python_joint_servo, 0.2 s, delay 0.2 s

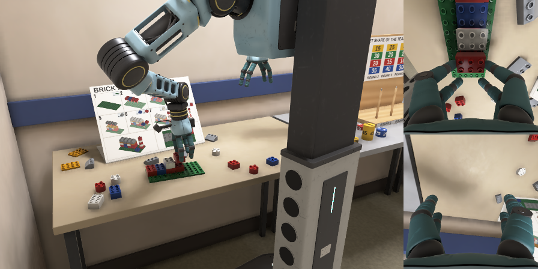R joints 42 54 -56 127 -115 100 153, 367 -186 257, 0 0 -100, 0 100 0, 112, tips 19 -66 131, 19 66 131, -19 66 131, -19 -66 131. L joints 12 60 -62 118 43 -66 -140, 279 218 64, -2 -9 -100, 96 -27 1, 43, tips 18 29 131, 19 -30 131, -19 -23 130, -19 22 130. Torso joints 814. Base. Camera -605 715 510, 79 -51 -35, -55 -84 -2
right.servo_j([0.733, 0.936, -0.972, 2.214, -2.015, 1.739, 2.664])
right.gripper.move(0.112)
right.move_thumb(0.019, -0.066, 0.131)
right.move_index(0.019, 0.066, 0.131)
right.move_middle(-0.019, 0.066, 0.131)
right.move_ring(-0.019, -0.066, 0.131)
left.servo_j([0.216, 1.050, -1.080, 2.053, 0.745, -1.152, -2.440])
left.gripper.move(0.043)
left.move_thumb(0.018, 0.029, 0.131)
left.move_index(0.019, -0.030, 0.131)
left.move_middle(-0.019, -0.023, 0.130)
left.move_ring(-0.019, 0.022, 0.130)
torso.move(0.814)
base.move(0.000, 0.000, 0.000)

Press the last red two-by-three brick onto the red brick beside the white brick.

left.servo_j([0.214, 1.040, -1.085, 2.037, 0.734, -1.145, -2.441])
left.gripper.move(0.029)
left.move_thumb(0.018, 0.025, 0.131)
left.move_index(0.019, -0.022, 0.130)
left.move_ring(-0.019, 0.023, 0.130)
